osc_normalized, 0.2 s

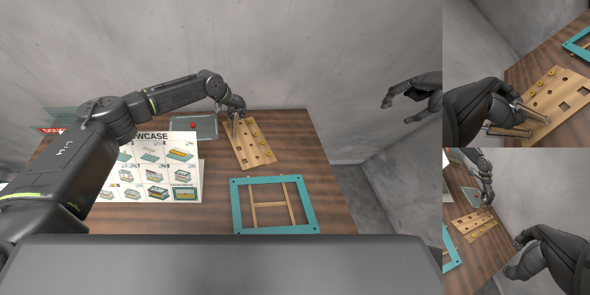R 391 -410 388, 0 0 -100, 91 42 0, 40, tips 13 13 104, 20 66 106, 6 65 105, -8 34 55, -18 33 50. L 577 -61 162, 1 0 -100, -30 96 0, 15, tips 13 -24 104, 20 -52 105, 5 -51 105, -8 -34 53, -18 -33 48. Base. Head 0 58. Camera 122 -2 668, 52 0 -85, 0 -100 0

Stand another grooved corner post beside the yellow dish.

[0.000, 0.000, 0.000, 0.000, 0.000, 0.000, 0.00, 0.000, 0.000, 0.000, 0.000, 0.000, 0.000, 0.000, 0.000, 0.000, 0.000, 0.000, 0.000, 0.000, 0.000, 0.000, -0.001, 0.000, 0.072, 0.000, 0.000, 0.000, 1.00, 0.000, 0.000, 0.000, -0.003, 0.007, -0.001, 0.003, 0.014, -0.002, 0.000, 0.000, -0.008, 0.005, 0.000, -0.008, 0.000, 0.000, 0.000, 0.000, 0.000]
